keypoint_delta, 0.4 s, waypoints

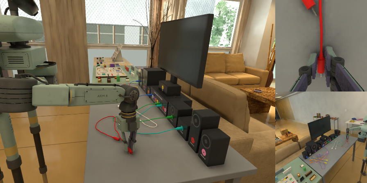R -22 468 628, 3 100 -5, 89 -1 46, 12. Base. Camera 487, 1 32 95, 100 -4 0

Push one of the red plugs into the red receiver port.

R503457511511500505489500496 B500500500
